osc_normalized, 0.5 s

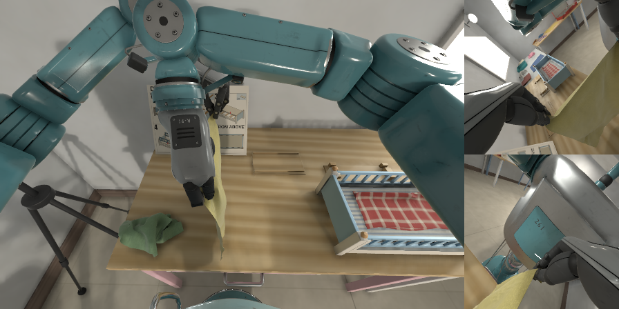R 280 45 1155, 0 0 -100, -99 -13 0, 0, tips 16 42 125, 21 51 126, 6 46 125. L 497 45 1156, 1 0 -100, -1 100 0, 0, tips 15 -45 125, 22 -51 126, 5 -47 126. Base. Head 0 49. Camera 127 0 1420, 66 0 -75, 0 -100 0

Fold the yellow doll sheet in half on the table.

[-0.004, 0.007, -0.010, 0.000, 0.000, 0.000, 0.99, 0.000, 0.000, 0.000, 0.000, 0.000, 0.000, 0.000, 0.000, 0.000, -0.007, 0.007, -0.005, 0.000, 0.000, 0.000, 1.00, 0.000, 0.000, 0.000, 0.000, 0.000, 0.000, 0.000, 0.000, 0.000, 0.000, 0.000, 0.000, 0.000, 0.000]
